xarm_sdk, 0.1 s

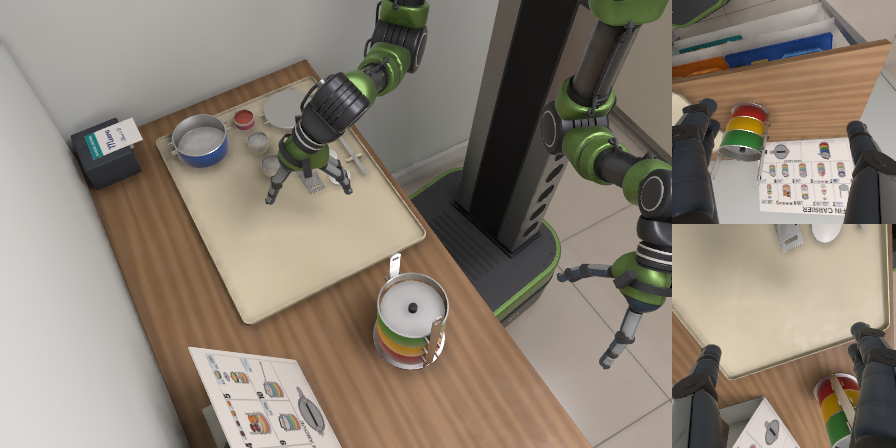R 528 -27 166, 0 1 -100, -89 45 0, 126, tips 0 -75 146, 12 74 147, -12 74 146. L 343 477 203, 38 -19 -91, 45 89 0, 126, tips 0 75 145, 12 -74 147, -12 -74 147. Base. Camera 879 571 1139, -30 -44 -85, -79 62 -4
right.set_servo_cartesian([527.8, -27.2, 166.4, 179.9, 0.3, -116.7])
right.set_gripper_position(850)
right.move_thumb(0.0, -75.4, 145.8)
right.move_index(11.5, 74.1, 146.7)
right.move_middle(-11.5, 73.9, 146.5)
left.set_servo_cartesian([342.7, 476.8, 203.2, 180.0, 25.0, 153.0])
left.set_gripper_position(850)
left.move_thumb(0.0, 75.2, 145.4)
left.move_index(11.5, -74.1, 146.5)
left.move_middle(-11.5, -74.1, 146.5)
base.move(0.0, 0.0, 0.0)

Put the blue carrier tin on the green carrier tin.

right.set_servo_cartesian([539.1, -94.6, 153.7, 179.9, 0.3, -127.7])
right.move_thumb(0.0, -75.3, 145.9)
right.move_index(11.5, 73.1, 146.9)
right.move_middle(-11.5, 73.2, 146.7)
left.set_servo_cartesian([342.7, 476.8, 203.2, 179.9, 25.0, 153.0])
base.move(-0.1, -0.1, 0.0)
